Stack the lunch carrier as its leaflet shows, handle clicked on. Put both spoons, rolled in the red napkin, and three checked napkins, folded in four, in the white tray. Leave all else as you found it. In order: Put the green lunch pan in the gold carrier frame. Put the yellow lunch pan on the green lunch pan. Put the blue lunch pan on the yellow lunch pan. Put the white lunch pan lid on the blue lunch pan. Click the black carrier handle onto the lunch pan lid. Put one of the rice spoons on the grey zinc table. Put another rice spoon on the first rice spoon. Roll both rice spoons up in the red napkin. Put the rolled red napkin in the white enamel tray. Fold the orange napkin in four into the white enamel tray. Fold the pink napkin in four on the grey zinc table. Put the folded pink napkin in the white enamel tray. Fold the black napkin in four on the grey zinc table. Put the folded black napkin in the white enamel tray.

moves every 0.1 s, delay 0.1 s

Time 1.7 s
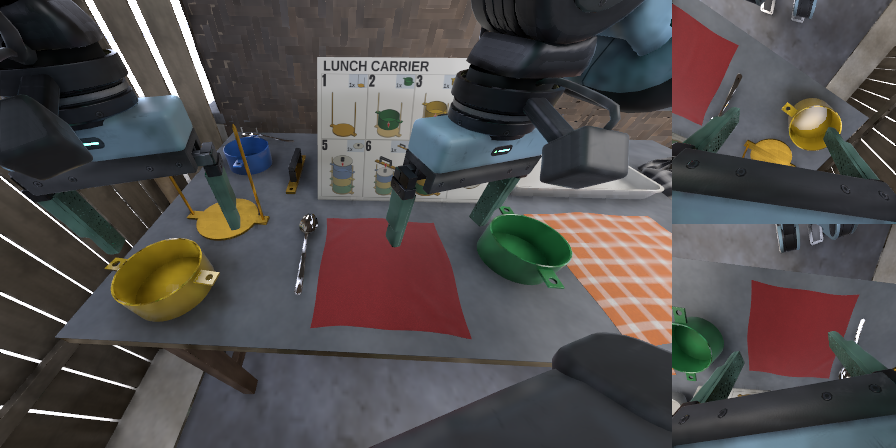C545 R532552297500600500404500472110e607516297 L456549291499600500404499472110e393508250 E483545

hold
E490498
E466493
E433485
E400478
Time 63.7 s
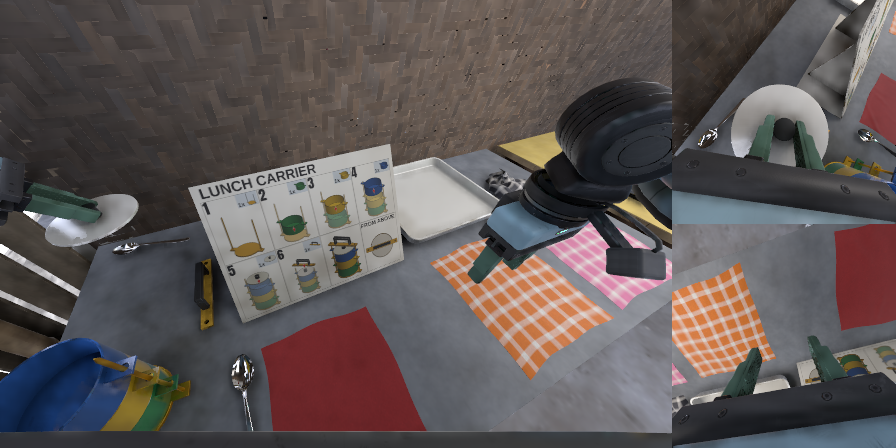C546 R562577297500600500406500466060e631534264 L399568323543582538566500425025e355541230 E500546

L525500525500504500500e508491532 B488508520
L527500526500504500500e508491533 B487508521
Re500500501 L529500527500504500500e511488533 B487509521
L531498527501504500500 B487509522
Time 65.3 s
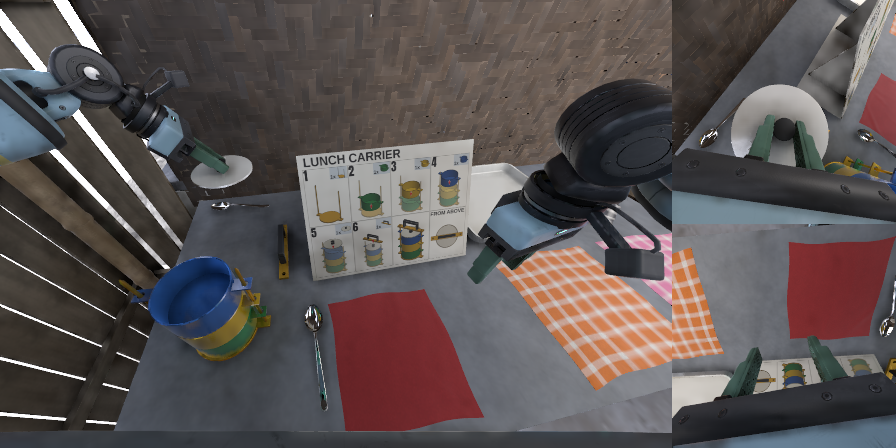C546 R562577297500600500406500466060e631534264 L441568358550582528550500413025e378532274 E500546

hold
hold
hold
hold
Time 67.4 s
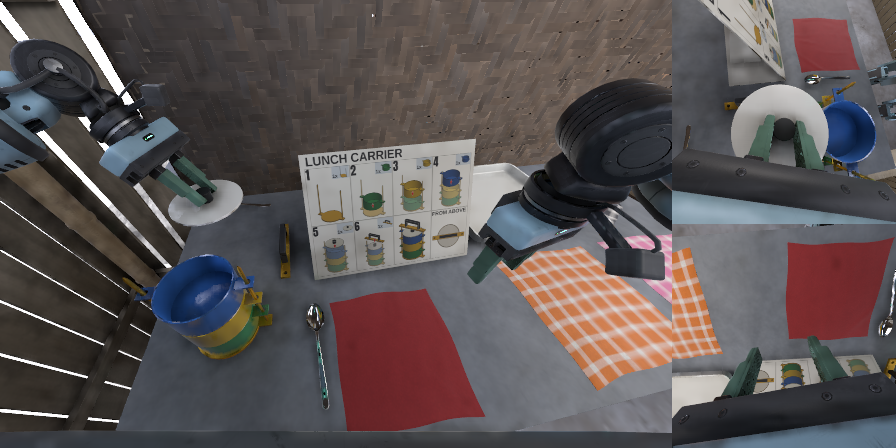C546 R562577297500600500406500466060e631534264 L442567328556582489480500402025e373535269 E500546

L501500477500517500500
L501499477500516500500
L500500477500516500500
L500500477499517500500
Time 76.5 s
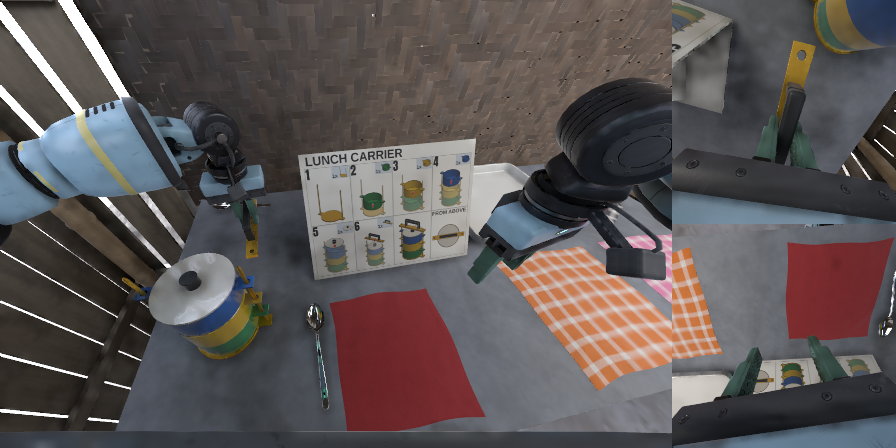C546 R562577297500600500406500466060e631534264 L449593341500600500405500470015e393539287 E500546

L485469490500485500500
L486470490500486500500e488483489
L487471489499486500500
L489474489499485500500
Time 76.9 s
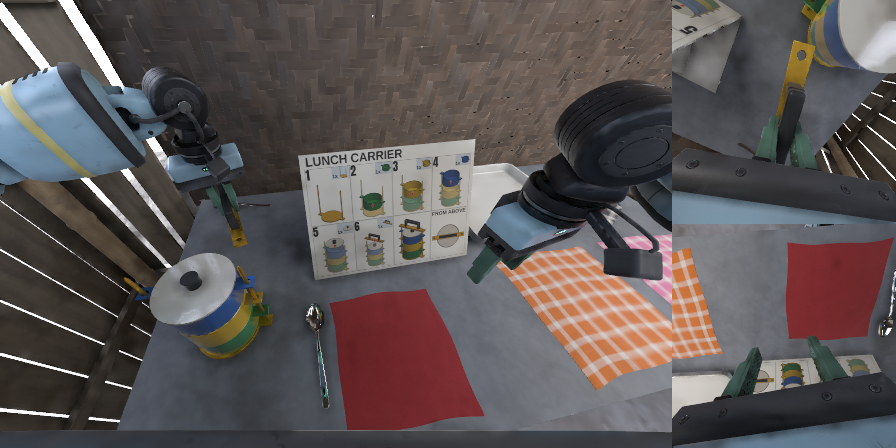C546 R562578298500600500406500466060e631535264 L443580337500600500414500450015e388533283 E500546

L492481488499485500500
L494483487500485500500
L497487485500485500500
L498489485500484500500
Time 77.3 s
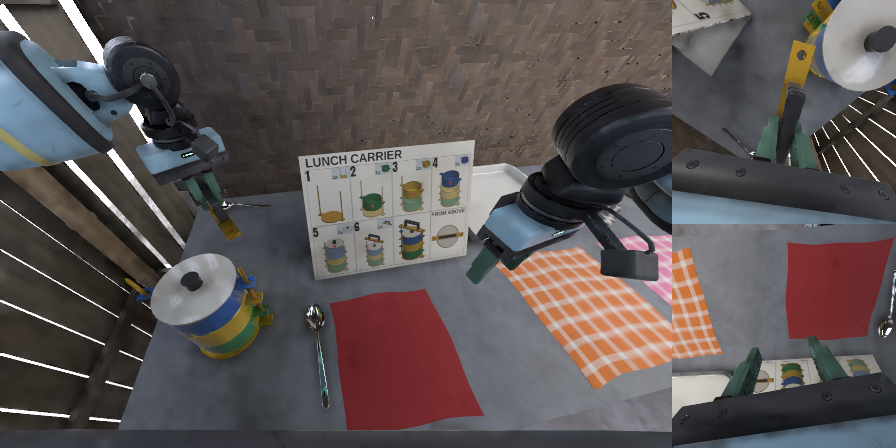C546 R562578298500600500406500466060e631535264 L440574332500600500425500434015e385531280 E500546

L500490485500484500500
L500490485499485500500
L499490485499485500500
L499490485500484500500
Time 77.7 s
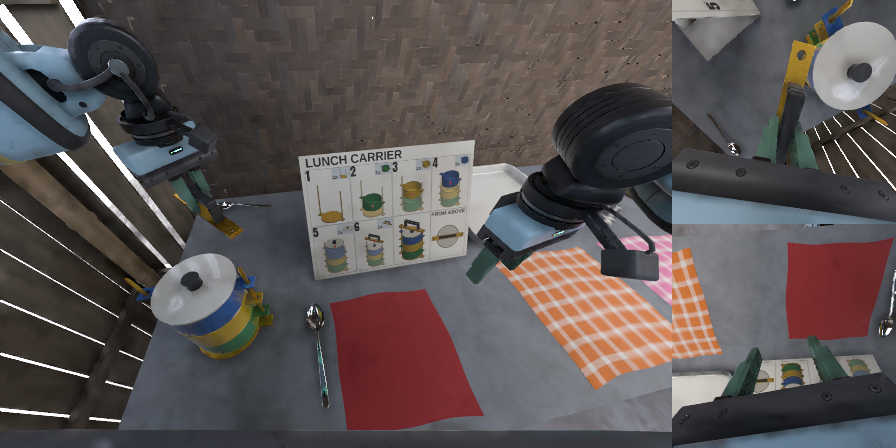C546 R562578298500600500406500466060e631535264 L440569324500600500445500416015e381528276 E500546

L499490485500485500500
L499490485500485500500
L500491484499484500500e495492492
L500493483499484500500
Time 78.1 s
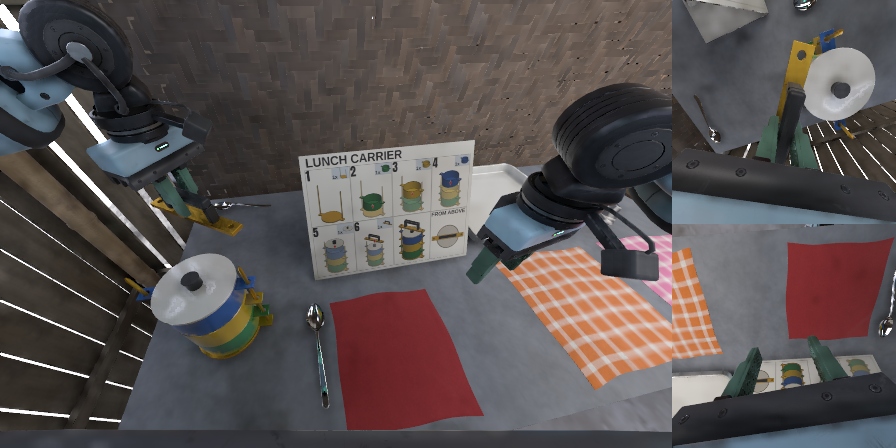C546 R562578297500600500406500466060e631535264 L439564318500600500466500406015e379525273 E500546

L501495480500484500500
L503496477500484500500
L504498475500483500500
L505499474499483500500
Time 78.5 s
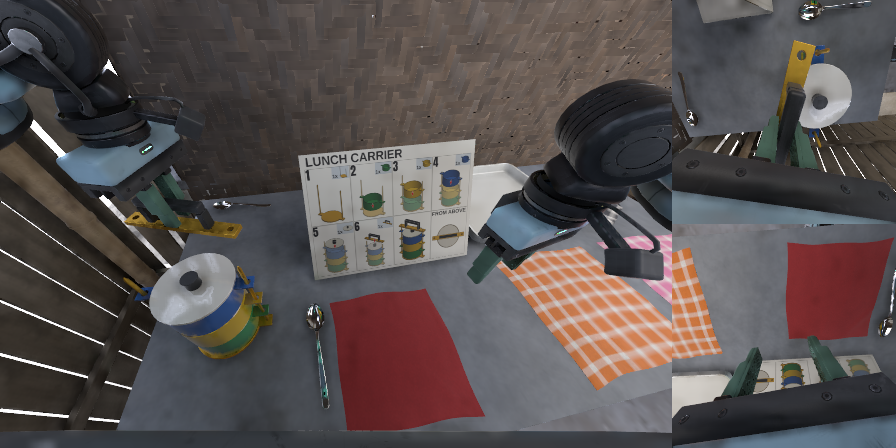C546 R562578297500600500406500466060e631534264 L440563308500600500490500400015e376524269 E500546

L505500474499483499500
L504501476500484499500
L504504479500489500500
L503507483e497498495
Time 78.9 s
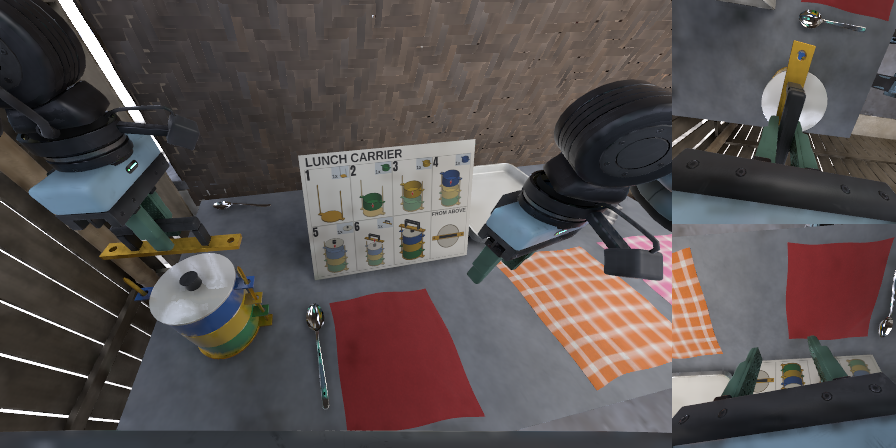C546 R562578297500600500406500466060e631534264 L442563298500600501512501401015e374523266 E500546

L502510489
L501511494
L501508497
L500503499
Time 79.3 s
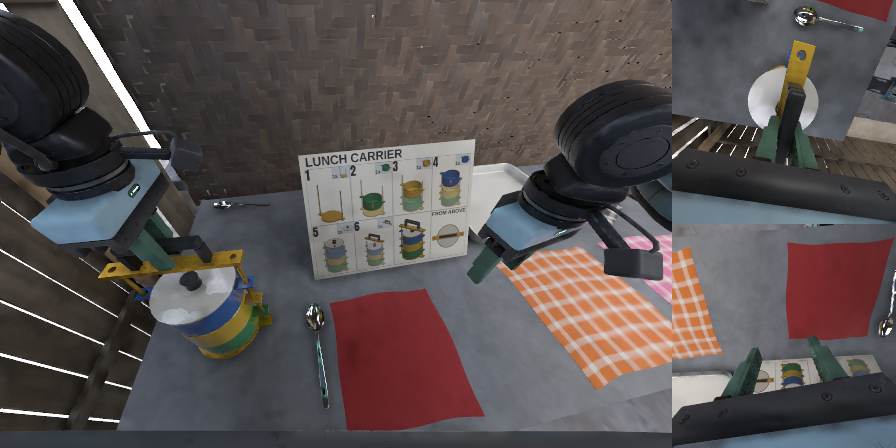C546 R562578297500600500406500466060e631534264 L443567294500600500513500401015e373524265 E500546

hold
L500500500
L500501500
L500503501
L499506502
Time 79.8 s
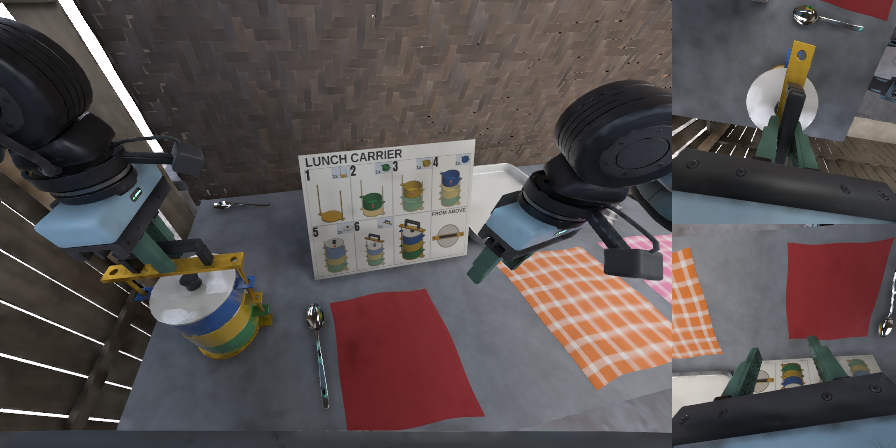C546 R562578297500600500406500466060e631534264 L443568295500600500512500401015e372524265 E500546

L499507502
L500506501
L501506500
L500506500
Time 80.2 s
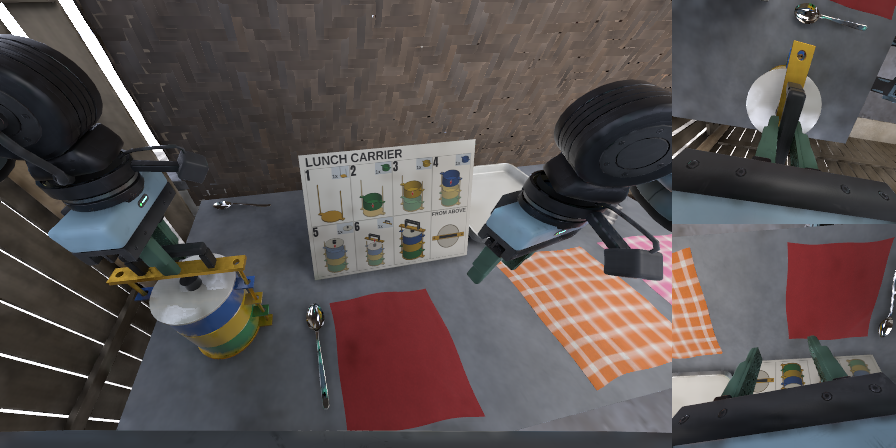C546 R562578297500600500406500466060e631534264 L443571295500600500512500401015e372526265 E500546

L500506500
L500505500
L500503500
hold
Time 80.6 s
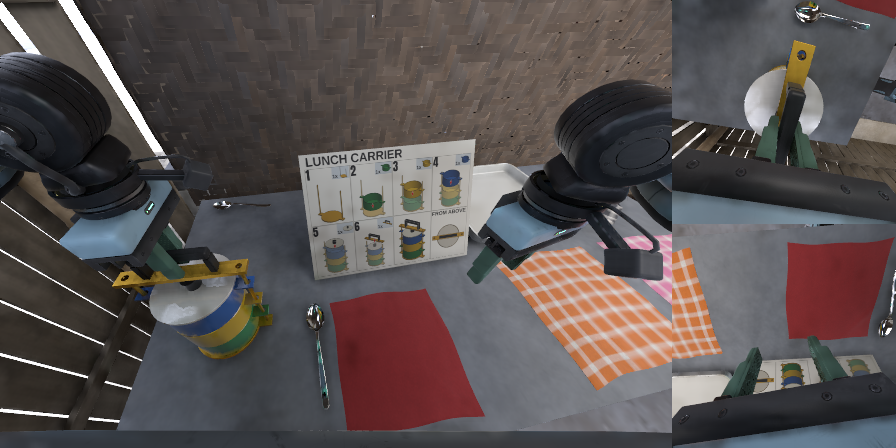C546 R562578297500600500406500466060e631534264 L443573295500600500512500401015e372527265 E500546

hold
L500501499
L500503499
L500504500
L500503500
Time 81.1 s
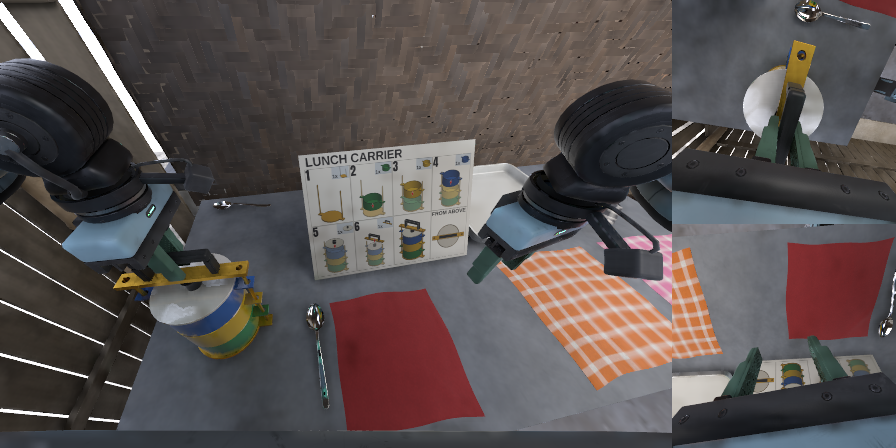C546 R562578297500600500406500466060e631534264 L443574295500600500512500401015e372527265 E500546

L500503500
L500503500
L500503500
hold
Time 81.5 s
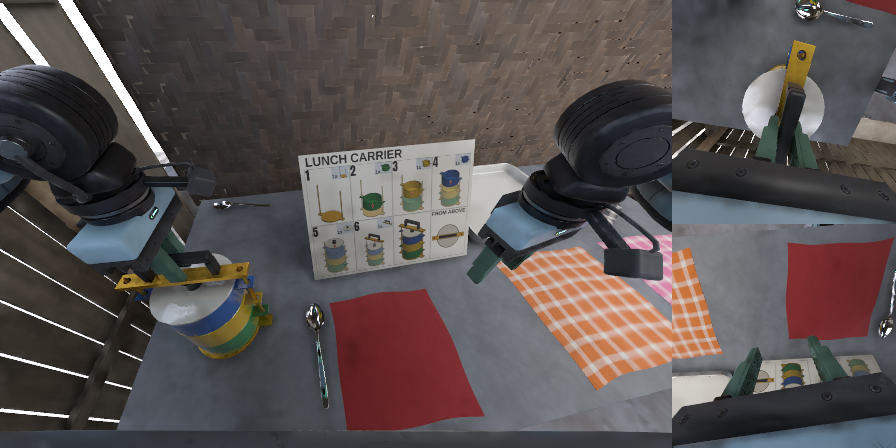C546 R562578297500600500406500466060e631534264 L443575295499600500512500401015e372528266 E500546

hold
L500504500
L500506500
L500508500
L500509500
hold
L500509500
hold
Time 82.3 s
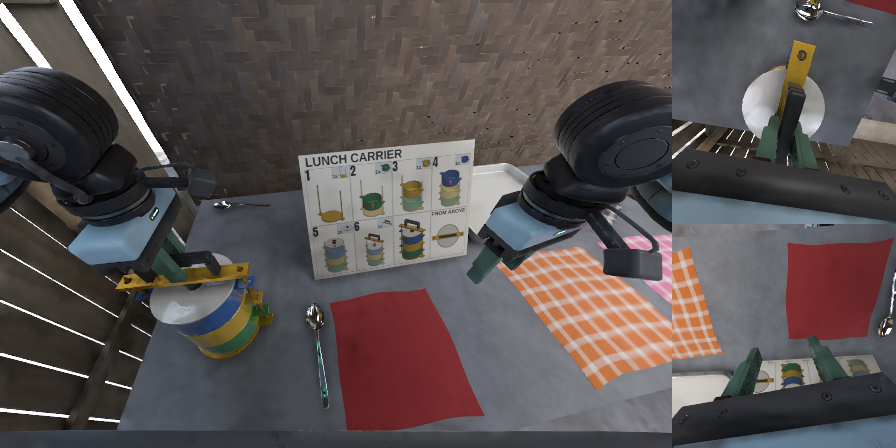C546 R562578297500600500406500466060e631535264 L442575295499600500512500401015e372528266 E500546

hold
L500510500
L500512500
L500513500
L500514500
L500515500
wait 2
L500512500
L500509500
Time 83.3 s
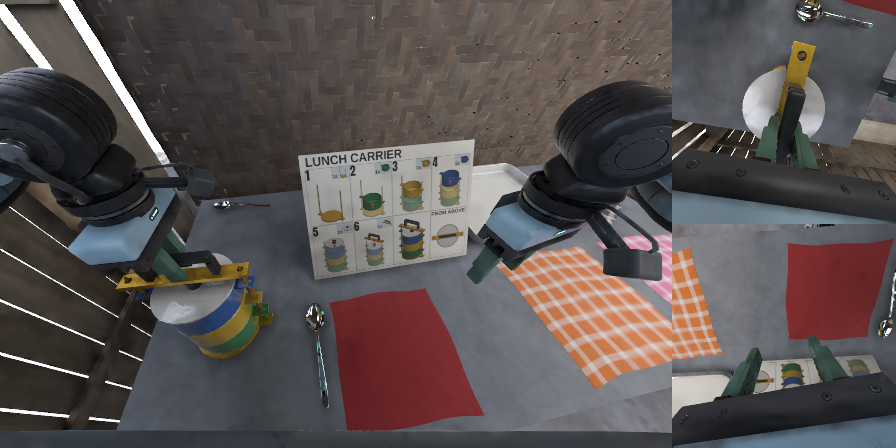C546 R562578297500600500406500466060e631535265 L442575295500600501512501401015e372528266 E500546

L500506500
L500503500
L500500500
L500497500
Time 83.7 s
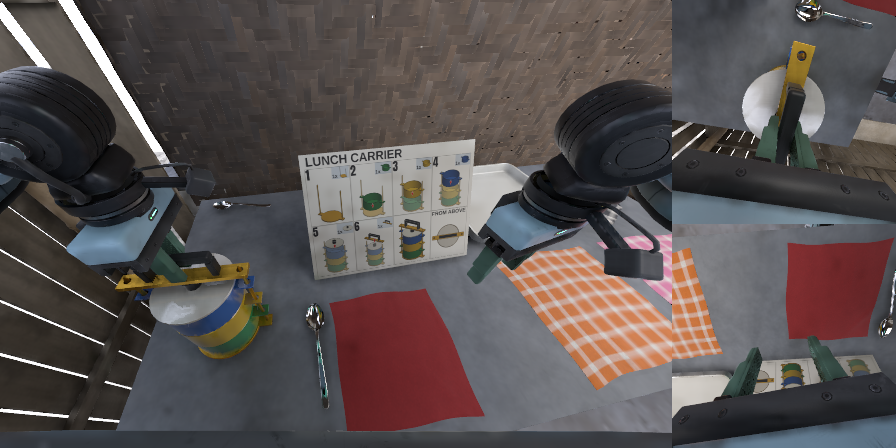C546 R562577297500600500406500466060e631534264 L443575295500600501512501401015e372528265 E500546

L500495500e501494499
L500492500
hold
hold
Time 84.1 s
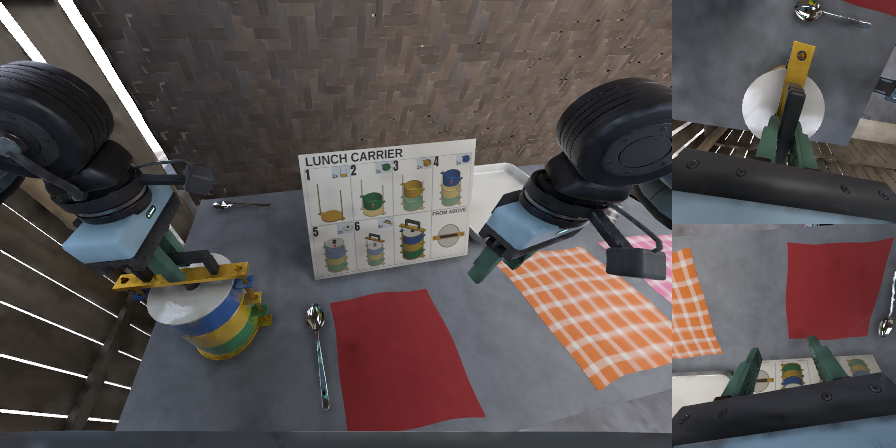C546 R562577297500600500406500466060e631534264 L443574295500600500512500401015e372526265 E500546

hold
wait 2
L500498500
L500500500
L500501500
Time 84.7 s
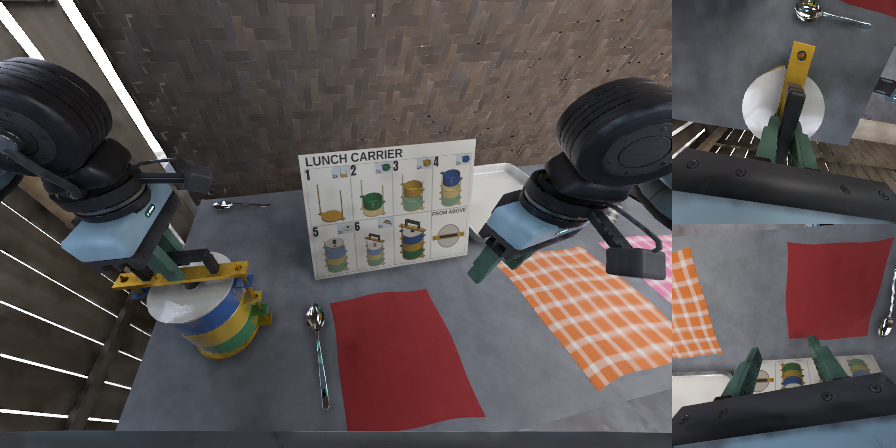C546 R562577297500600500406500466060e631534264 L443574295500600500512500401015e372527265 E500546

L501501499
hold
hold
hold
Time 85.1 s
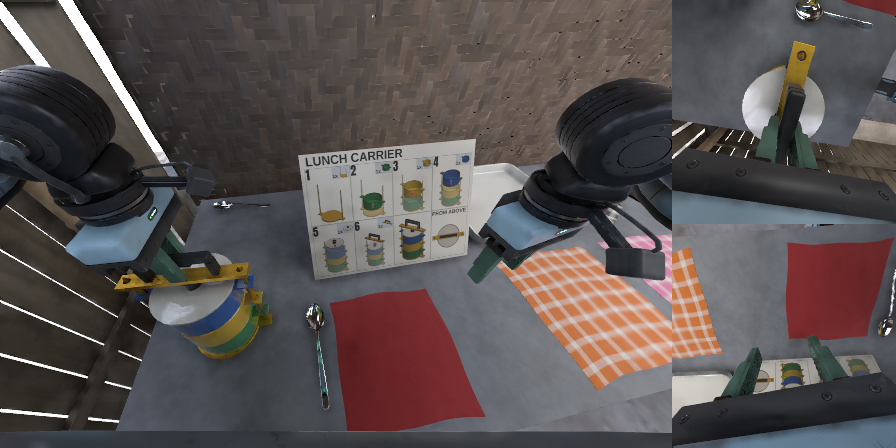C546 R562577297500600500406500466060e631534264 L443575295500600500512500401015e372527265 E500546

L500500500500500500529
hold
hold
hold
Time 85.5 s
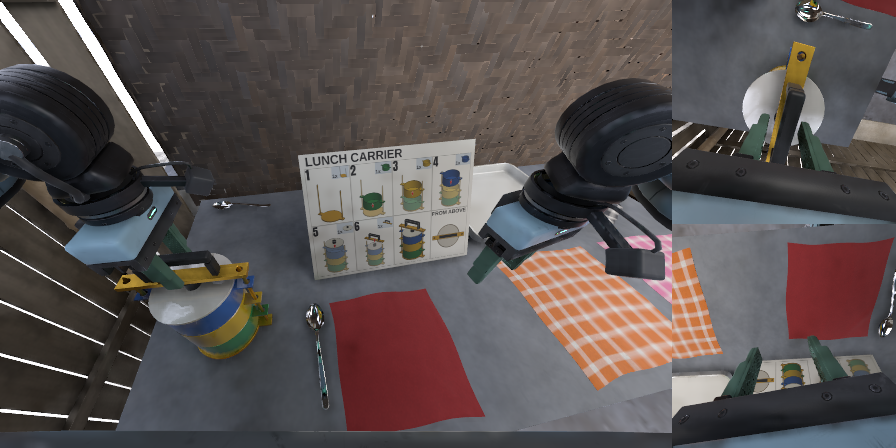C546 R562577297500600500406500466060e631534264 L443575295500600500512500401044e372527265 E500546

hold
hold
L500494500
L500483500
L501474499
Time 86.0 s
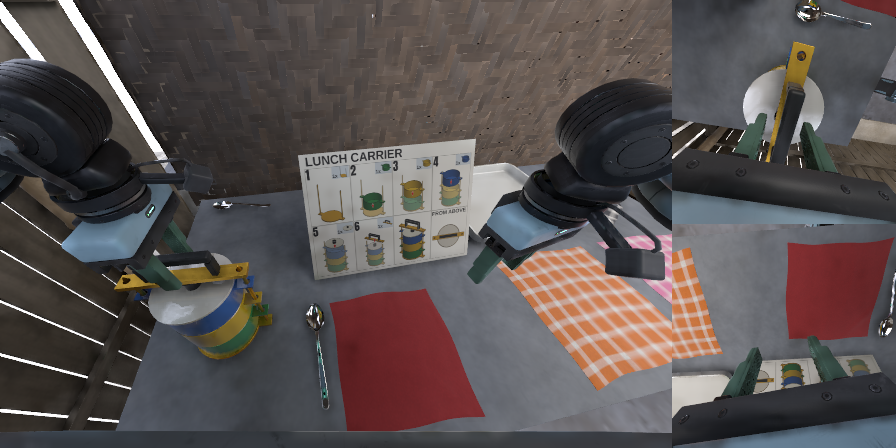C546 R562577297500600500406500466060e631534264 L443571295500600500512500401044e372526265 E500546

L500472499
L499475505
L497482514
L496487520e506492504
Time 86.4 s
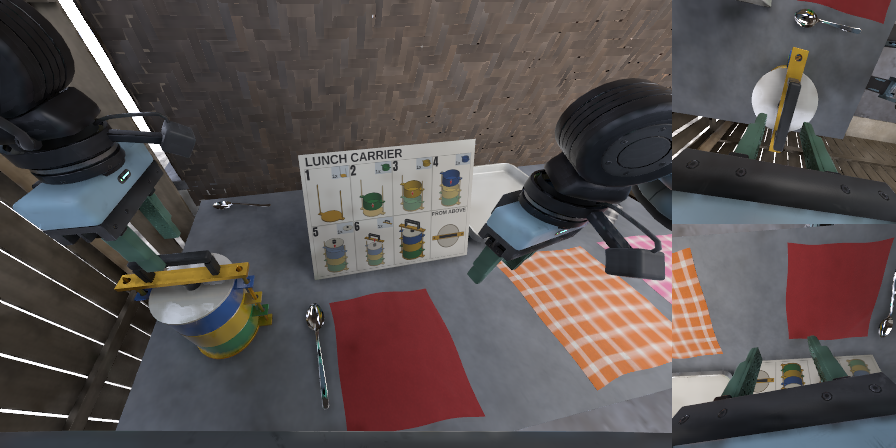C546 R562577297500600500406500466060e631534264 L442561298500600500512500401044e374522266 E500546

L495488522
L496490517
L498495508
L499499502500500500500
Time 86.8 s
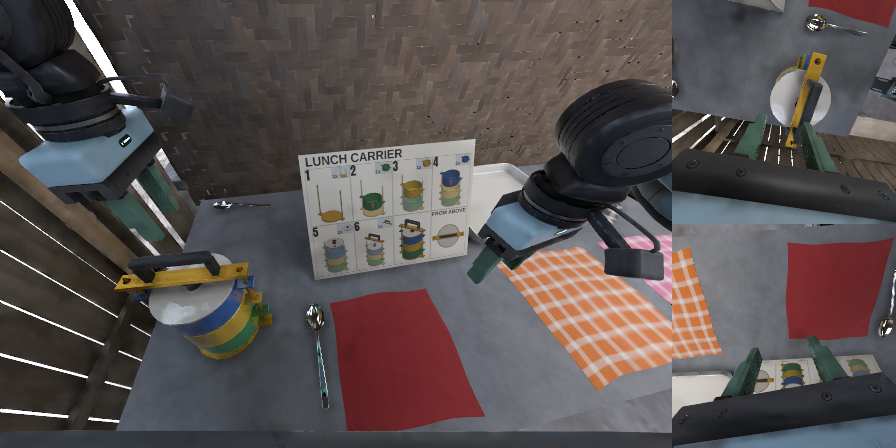C546 R562577297500600500406500466060e631534264 L441557304500600500512500401044e375520267 E500546

hold
hold
L496501518500501500500
L491502537500502500497
L488503545
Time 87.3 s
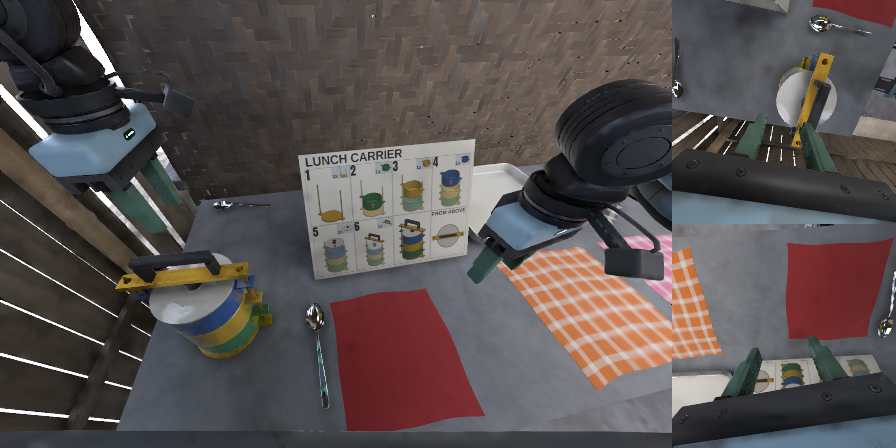C546 R562577297500600500406500466060e631534264 L439558312500600499511499401041e377521270 E500546

L488502545501502500500
L488501544e514499514
L489502540
L493501525501501501500
